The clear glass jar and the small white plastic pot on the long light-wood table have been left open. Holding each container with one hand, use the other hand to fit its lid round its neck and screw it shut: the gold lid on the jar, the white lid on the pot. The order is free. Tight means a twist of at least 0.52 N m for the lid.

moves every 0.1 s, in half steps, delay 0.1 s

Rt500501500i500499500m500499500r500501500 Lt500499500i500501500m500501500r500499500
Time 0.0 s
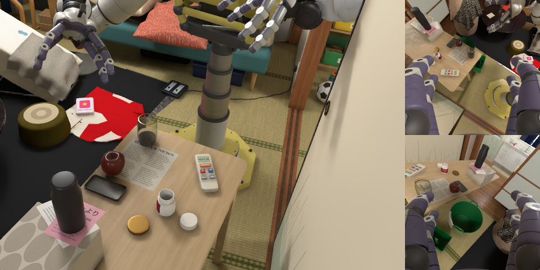C541 R405685544519541411414464465202t529383735i529616735m471616735r471384735e368734699 L541634547432570481477504597202t529617735i529383734m471383734r471617734e716579571

Rt500512500i500488500m500488500r500512500 L502498501498502500500t500488500i500512500m500512500r500488500
L507496502496506499500i500512500m500512500r500488500
Rt500510499i500489499m500489499r500511499 L513490503492512500500t500490500i500511500m500511500r500489500
Rt500506499i500490499m500490499r500510499 L518482506487520499500t500494500i500511500m500511500r500489500
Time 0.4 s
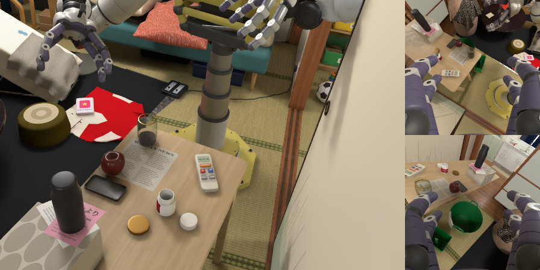C541 R405685544519541411414464465184t529395735i529605735m471605735r471395735e368734699 L542633547431570481479506598185t529605735i529395735m471395735r471605735e717580570

Rt500505500i500489500m500489500r500511500 L525478508481526499500t500495500i500511500m500511500r500489500
Rt500506500i500488500m500488500r500512500 L530474511479530499500t500494500i500511500m500511500r500489500
Rt500508500i500488500m500488500r500512500 L530476513477532500500t500493500i500511500m500511500r500489500
Rt500508500i500488500m500488500r500512500 L531478517477532500500t500492500i500511500m500511500r500489500
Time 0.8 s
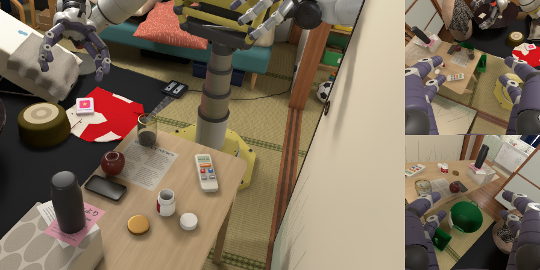C541 R405685544519541411414464465162t529403734i529591735m471591735r471409735e368734699 L547628549428568485498520598164t529597735i529408735m471408735r471592735e723591568

Rt500508500i500488500m500488500r500512500 L532480519477532500500t500492500i500511500m500511500r500489500
Rt500508500i500488500m500488500r500512500 L531482523480532501500t500492500i500511500m500511500r500489500
Rt500509500i500488500m500488500r500512500 L533482523478532502500t500491500i500511500m500511500r500489500
Rt500510500i500488500m500488500r500512500 L531484525478532502500t500491500i500512500m500512500r500488500
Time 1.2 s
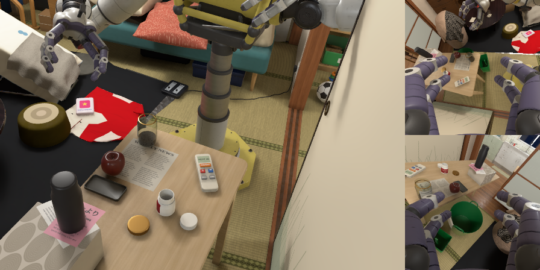C541 R405685544519541411414464465136t529414734i529575734m471575734r471425734e368734699 L554624554424565491520536591139t529587735i529422735m471422735r471578735e728606565

Rt500510500i500488500m500488500r500512500 L532484527478532502500t500491500i500512500m500512500r500488500
Rt500510500i500488500m500488500r500512500 L532488529478532504500t500490500i500512500m500512500r500488500
Rt500510500i500488500m500488500r500512500 L534488526479532505500t500490500i500512500m500512500r500488500
Rt500511500i500488500m500488500r500512500 L532490527479530505500t500490500i500512500m500512500r500488500
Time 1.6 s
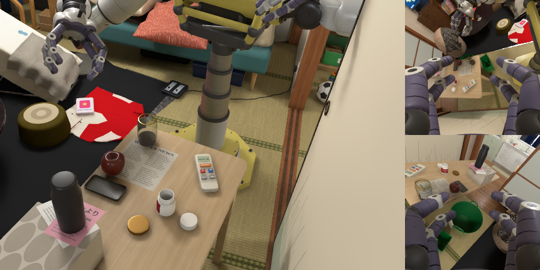C541 R405685544519541411414464465108t529427734i529561734m471561734r471439734e368734699 L560621559421561497537552577112t529574735i529437735m471437735r471563735e732620564

Rt500512500i500488500m500488500r500512500 L532490527479530505500t500489500i500505500m500505500r500495500
Rt500512500i500495500m500495500r500505500 L536494526479532505500t500489500i500505500m500505500r500495500
Rt500512500i500495500m500495500r500505500 L539496525480532509500t500488500
Rt500512500i500496500m500496500r500504500 L539500523480532511500t500498499i500507499m500507499r500493499
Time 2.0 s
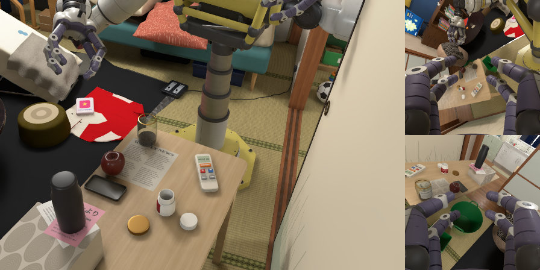C541 R405684544519541411414464465081t529442734i529549735m471549735r471451735e368734699 L567619565418557504549566558089t529560735i529446735m471446735r471554735e734635563

Rt500501500i500498500m500498500r500502500 L545504521480532511500t500490498i500518497m500518497r500482497
Rt500506499i500487498m500487498r500513498 L548508519483532513500t500496499i500504499m500505499r500496499
Rt500505500i500499500m500499500r500501500 L553514515485530514500t500488499i500508499m500508499r500492499e488618501
Rt500509499i500490498m500490498r500510498 L557522514486530516500t500501501i500489502m500489502r500511502e481632505
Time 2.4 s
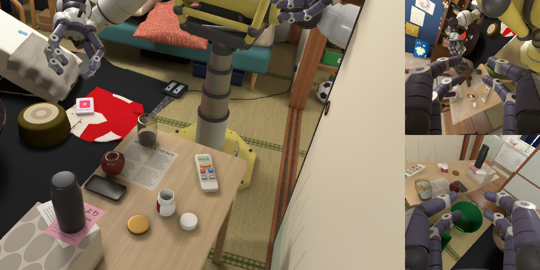C541 R405685544519541411414464465065t529451734i529541734m471541734r471459734e368734699 L577620570414549515551578536069t529551734i529457733m471457733r471543733e733657562

Rt500502501i500505501m500505501r500495501 L561532511488528518500t500503501e478642520
L562544509494524518500i500491501r500509501e480644544
L560550507501520518500e473636556
L551554507504516517500e463634557
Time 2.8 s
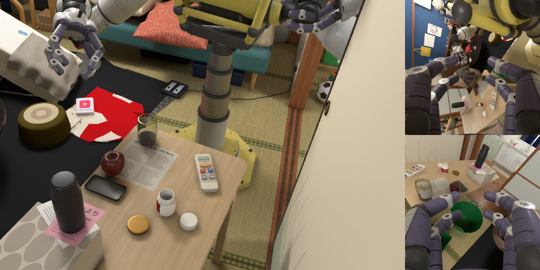C541 R406685544519541411414464465064t529455735i529544734m471544734r471456734e368734700 L589626572411538526543587522079t529552734i529448735m471448735r471552735e728688567

L544560503506514515500e452632556
L540564504510510514500e446626562
L532566504514508513500e440620573
L526572504518506512500e440612588
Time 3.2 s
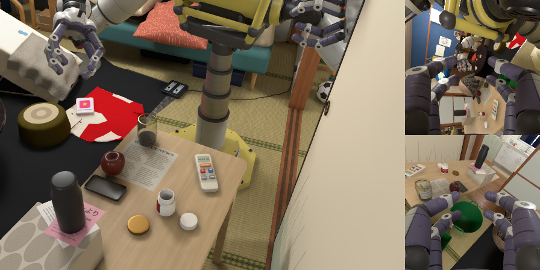C541 R405685544519541411414464465065t529455735i529545735m471545735r471455735e368734699 L598638574409523535532592523080t529553734i529447735m471447735r471553735e718719580

L516574504522502513500e438602603
L508580506526500512500e433596618
L497580505530498511500e434580622
L486580503534498510500e435566630
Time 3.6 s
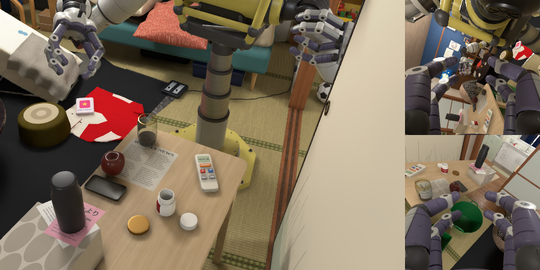C541 R405685544519541411414464465065t529455735i529545735m471545735r471455735e368734699 L601653575408505539521590539080t529553734i529447735m471447735r471553735e702743602

R505502495 L476578504534496510500e440548629
R511502487502500500500 L469574506535496507500e442534628
R525508471506500499500 L462570504536494505500
R543510450507502496500 L457564501536494503500
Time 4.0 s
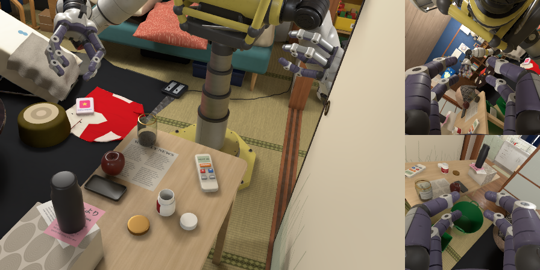C541 R407685542519542411414464465065t529455735i529545735m471545735r471455735e368734698 L596667576408485536511578561080t529553734i529447735m471447735r471553735e687756631

R561516431509502496500e518508394 L451560500536494503500
R570520418511502495500e530508377 L446556497537494501500
R578520412513502495500e536504369 L440552493537492501500
R578518412513504495500e542498374 L437546487536490497500
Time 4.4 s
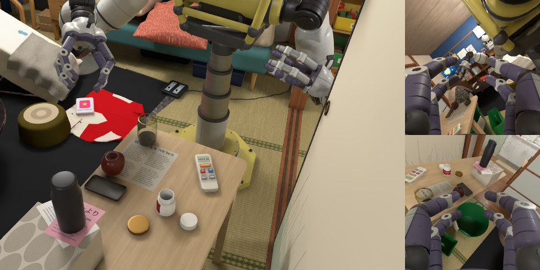C541 R419689528519548414412470463065t529455735i529545735m471545735r471455735e371735678 L585679575409471529506559580080t529553734i529447735m471447735r471553735e674759653

R580520411513504495500e549496376 L433546480538490494500
R580520409513504495500e552494381 L429544473537488492500
R578520412511502495500e556492388 L428542463537486492500e496486540
R580518409511502495500e559488394 L425538451537486491500e509486527
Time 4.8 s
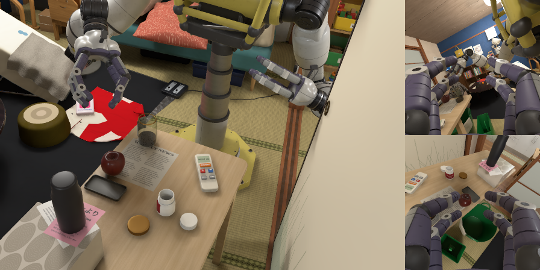C541 R435693510519555419410477463065t529455735i529545735m471545735r471455735e380733653 L570688571408464515501536593080t529553734i529447735m471447735r471553735e665758666

R578520412511504495500e561484402 L427538442536484489500e509492510
R578520410513504495500e566480404 L427536434538482486500e499498502
R578522412511504495500e568482410 L432538427537480484500e497504495
R580518409511504493500e571476414 L434536420535478485500e497506486
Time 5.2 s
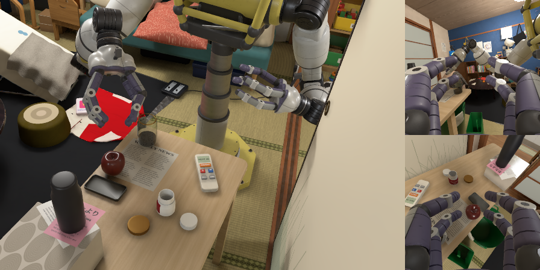C541 R451698492519562424408484463065t529455735i529545735m471545735r471455735e392730631 L554696558406466499495510599080t529553734i529447735m471447735r471553735e663758668

R580522409511504495500e570474420 L438536419535478485500e497510480
R578520410511504495500e573470423 L442534418536478487500
R576520412509506496500e573470430 L446534419531476486500
R578520412509506496500e575466431 L446536419527474483500
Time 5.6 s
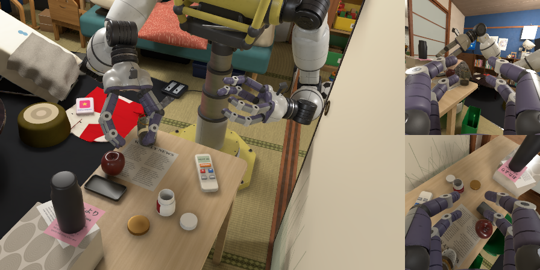C541 R467702473520568430407490465065t529455735i529545735m471545735r471455735e407723613 L541704541405476480483487598080t529553734i529447735m471447735r471553735e660761663

R576522412509506496500 L449534422517474477500
R580520409509504496500e549438436 L449532424507474471500e469526444
R573518415509506496500e543434441 L454530425498476468500e444530442
R565516425507506496500e538434449 L452528428495478464500e420532440
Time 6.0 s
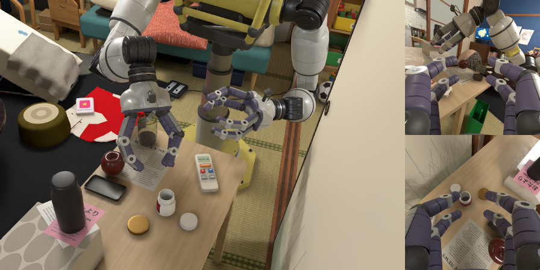C541 R484707455519574436406496467065t529455735i529545735m471545735r471455735e421712597 L529712525407492463465482592080t529553734i529447735m471447735r471553735e656765653

R556514438505504495500e527442460 L454528427495480464500e409532435
R538510455501502496500e518458473 L458524432495482464500
R518506475499500496500 L470518448495486472500
R510502489 L484506471498492484500
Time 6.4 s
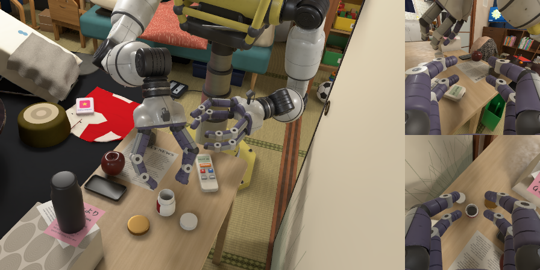C541 R493710443518577440405499470065t529455735i529545735m471545735r471455735e428699587 L520719511413511452452495587080t529553734i529447735m471447735r471553735e640771642

R501502498498500499500
hold
hold
hold
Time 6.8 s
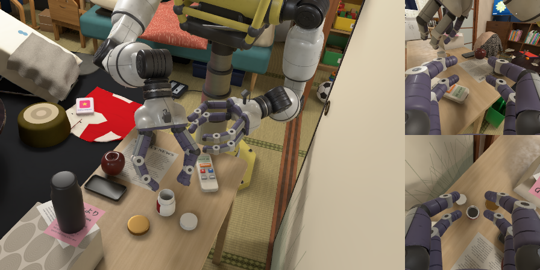C541 R494710443519577439405500470065t529455735i529545735m471545735r471455735e429698587 L519719509414515450450497586080t529553734i529447735m471447735r471553735e634772638

R499510496
R500522494
R503540489
R505550486
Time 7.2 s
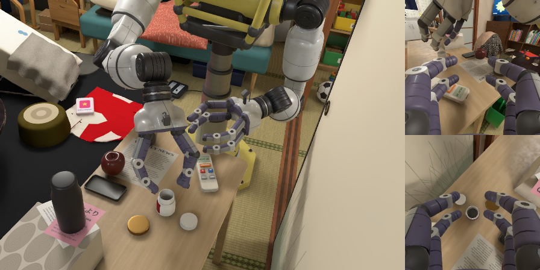C541 R494713442519577439405500470065t529455735i529545735m471545735r471455735e429699587 L519719508415515450449497586080t529553734i529447735m471447735r471553735e634772638

R503550489e508524508
R500540494e506524509
R500526498
R500516500
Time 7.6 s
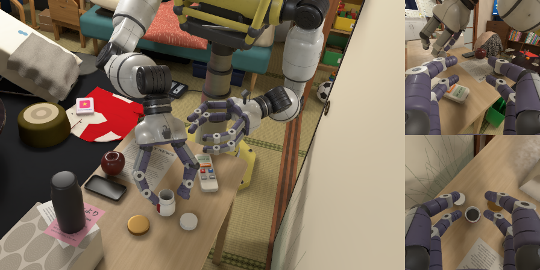C541 R495722440519577439405500470065t529455735i529545735m471545735r471455735e431703589 L519719508415515450449497586080t529553734i529447735m471447735r471553735e634773638

hold
R500502500
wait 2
Rt500513500i500488500m500488500r500512500
hold
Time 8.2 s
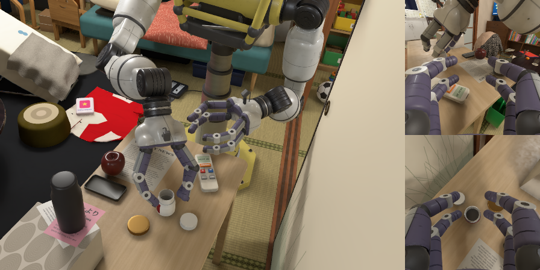C541 R495724440519577439405500470065t529455735i529545735m471545735r471455735e431704589 L519719508414515450449497586080t529553734i529447735m471447735r471553735e634773638

Rt500512500i500488500m500488500r500512500
Ri500495500m500495500r500505500
Rt500502499i500498499m500497499r500503499
Rt500504498i500494498m500492497r500508497
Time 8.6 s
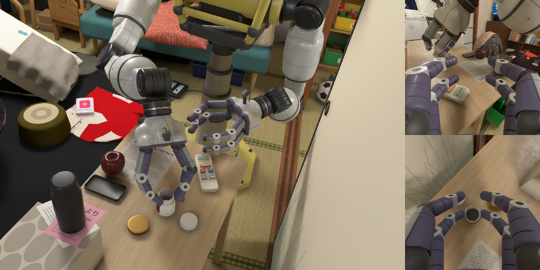C541 R495723440519577439405500470037t529470735i529532735m471535735r471465735e431704589 L519719508414515450449497586080t529553734i529447735m471447735r471553735e634773638

R500498500t500500499i500499500m500495499r500505499
R500492500t500499501i500500501m500495500r500506500
R501482504t500498501m500494500
R501472512m500493499r500507499
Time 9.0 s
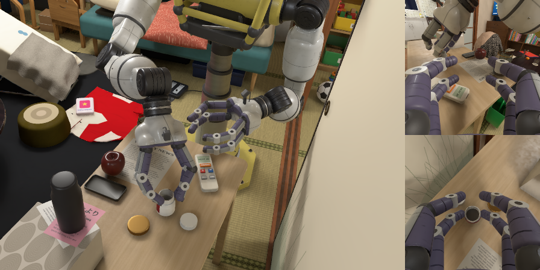C541 R495723440519577439405500470035t529470734i529530734m471534735r471466736e430703589 L519719508414515450449497586080t529553734i529447735m471447735r471553735e634773638

R501464529500498500500m500492498r500508498
R500460548m500492498r500509498e480508511
R501460570m500491498r500510497e474518519
R504464586502496500500m500490497e469524524
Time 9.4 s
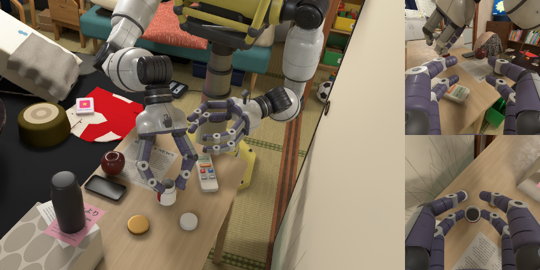C541 R495715447520576438405500469035t529470735i529531735m471534736r471466736e428704590 L519719508414515450450497586080t529553734i529447735m471447735r471553735e634772638

R504466594502494500500r500511497e465524525 L495502497
R504466596m500489497r500511496e467520523 L485504491500498498500
R505466598504494499500m500489497r500512496e470516520 L470506479
R505466600m500488497e472512518 L452508467499498496500
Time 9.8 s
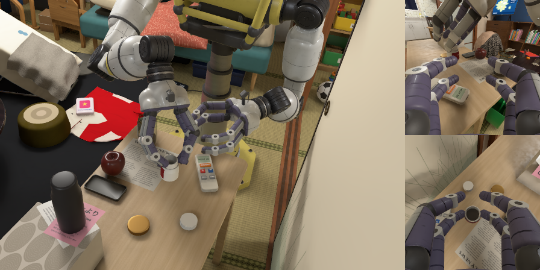C541 R496708466521575437405499467035t529470735i529531735m471534736r471466736e420710596 L517720507415515450449498586080t529553734i529447735m471447735r471553735e633772637

R503470592506494500500m500487496r500513496e477508514 L440510458499498496500
R504474580e476498510 L433510455499498496500
R503478561504496501500m500486496r500514495e466482505 L438510460
R501484543r500515495e463472501 L448506468501498498500
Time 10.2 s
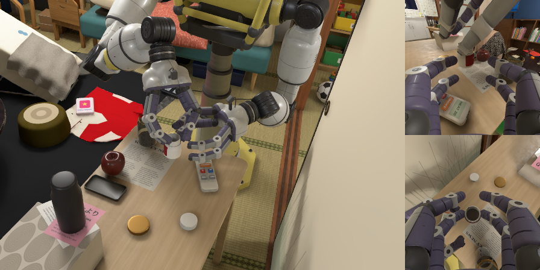C541 R497702485523575438406499465035t529470735i529531735m471534735r471466735e414713601 L505722499415516450449500586080t529553734i529447735m471447735r471553735e622774629

R500492525m500485495e475476498 L468504479
Rm500484495r500516495 L481500489500498498500
L493504496
R501502498504498499500m500484495r500517495
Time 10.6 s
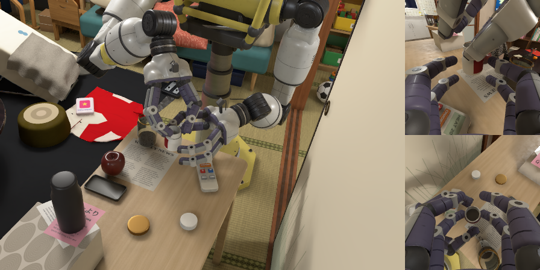C541 R497700489523576439407499464035t529470735i529531735m471533735r471467735e409710602 L498723495416517449448500585080t529553734i529447735m471447735r471553735e615774624

Rm500483494r500517494 L500498500
Rr500518494
Rm500482494
Rr500519494 Lt500497500i500504500m500504500r500496500
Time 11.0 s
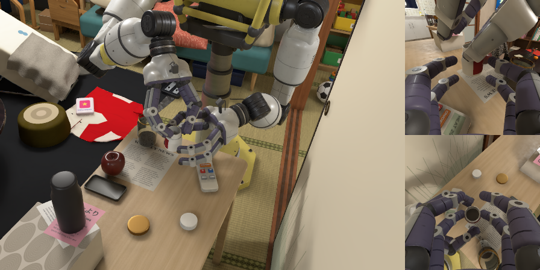C541 R497700489523577440407500464035t529470735i529531735m471533735r471466735e409709601 L498723495416518449448500585080t529553734i529447735m471447735r471553735e614774625

Rm500481494 Lt500488500i500512500m500513500r500488500
Rr500520493 Lt500488500i500512500r500488500
Rm500480494r500521493 Lt500488500i500512500m500513500r500488500
Lt500498499i500503499m500504499r500497499
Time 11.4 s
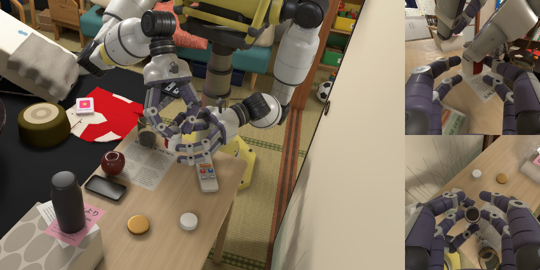C541 R497700489523577440407500464035t529470735i529531735m471533735r471467735e409709601 L498723495416517449448500585058t529541734i529458735m471459735r471542735e614774624

Rr500522493 Lt500491497i500514496m500514496r500486496
Rm500479494 Lt500481494i500527491m500526491r500474491
Rr500523492 Lt500474492i500537487m500534487r500465488
Rm500478493 Lm500524490r500476491
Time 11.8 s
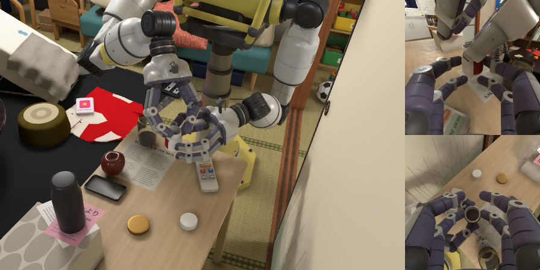C541 R497700489523577440407500464035t529470735i529531735m471533735r471467735e409709601 L498723495416518449448500585050t529537734i529462734m471480729r471521728e614774624

Rr500524492 Lt500475492m500511497r500489497
Rm500477493 Lt500478494i500532491m500503501r500498501
Rr500525492 Lt500481495i500527492m500499502r500502502
Rm500476492r500525491 Lt500484496i500523494m500495502r500505502
Rt500496500i500504500m500480493r500522492 Lt500488497i500518496m500490504r500510504
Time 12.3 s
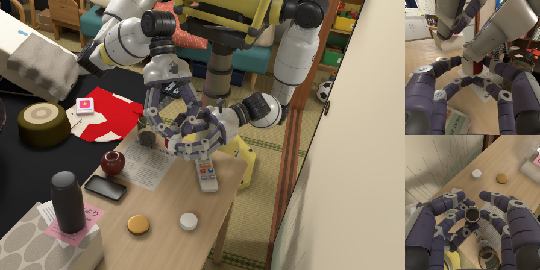C541 R497700489523577440407500464035t529470735i529531735m471533735r471467735e409709601 L498723495416518449448500585050t529537734i529462734m471489727r471513727e614774624

Rt500484500i500516500m500493494r500509493 Lt500492498i500512498m500486505r500514505
Rm500496495r500506494 Lt500493498i500510498m500487504r500513504
Rm500498496r500504495 Lt500494498i500509498
Rm500499498r500501497 Lt500492498i500510498m500497501r500503501
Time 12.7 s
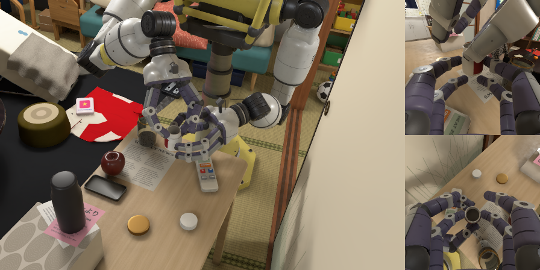C541 R497701489523577440407500464064t529455735i529545735m471535732r471467732e409709601 L498722495416517449448500585051t529538735i529462735m471474732r471527732e614774624

Rm500501499r500499499 Lt500489497i500514496m500503499r500497499
Rm500503500r500496500 Lt500486496i500519495m500509497r500491497
Rm500505501r500495502 Lm500508497r500492497
Rm500507502r500492503 Li500518495m500504499r500496499
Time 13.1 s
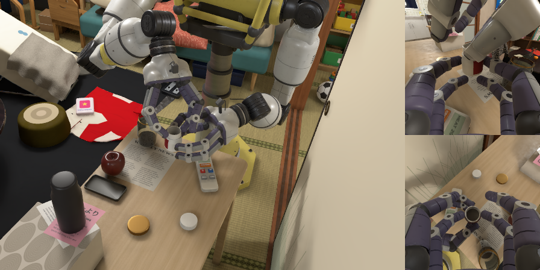C541 R497700489523577440407500464067t529454735i529546735m471537732r471464730e409709601 L498723495416518449448500585050t529537735i529462735m471478730r471523731e614774624

R500500500m500508502r500491503 Lt500489497i500517496m500499501r500501501
Rm500506502r500493502 Li500515496m500497501r500503501
Lt500490497i500514496m500496501r500504501
Lt500491498i500513497m500496501r500504501
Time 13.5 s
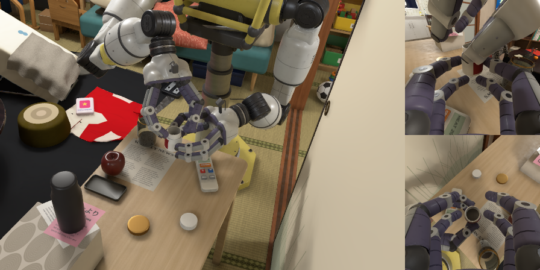C541 R497700489523577440407500464067t529454735i529546735m471546734r471454734e409709601 L498723495416518449448500585051t529538735i529461735m471478731r471523731e614774624

Rt500498500i500502500m500503500r500497501
R500494500 Lt500490497i500514496m500499500r500501500
R500488500 Lm500501500r500499500
R500478494500498500500
R502470485500496500500 Lt500489497i500516496
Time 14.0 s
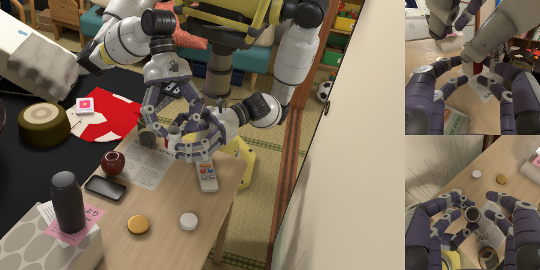C541 R497699489523577440407500464071t529452735i529548735m471548734r471452735e409709601 L498723495416518449448500585051t529537735i529461735m471476731r471525731e614774625

R507468465500490498500 Li500515496
R513474445500482498500 Lt500490497
R517486421497476497500e520474474
R521494406495472495500e528476474
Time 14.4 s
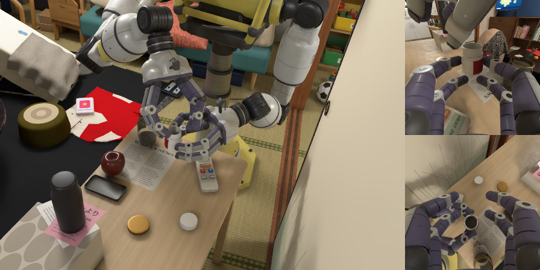C541 R499693481529577443411500455071t529452735i529548735m471549734r471452735e410702597 L498723495416518448448500585051t529537735i529461735m471477731r471525731e614774625

R524500395494470493500e534472471
R522500393492470494500e536466470
R523508397490472494500e540470471
R524516401488474495500e543474474 Li500514496m500499500r500501500
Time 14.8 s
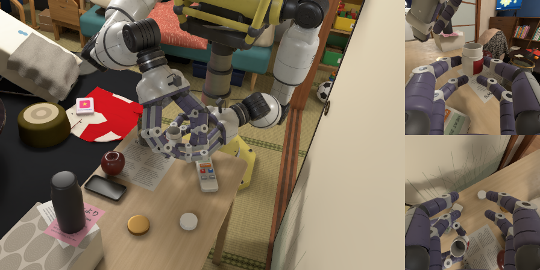C541 R505693460544575451423503436071t529452735i529548735m471549734r471452735e417694589 L498723495416518448448500585051t529537735i529461735m471477731r471525731e614774625

R520534410488478495500e544486480 Lt500491497
R516554419488482495500
R514580432488486495500 Lt500490498i500515496m500501500r500499500
R510592444489490497500 Lt500488497i500517495m500503499r500497499
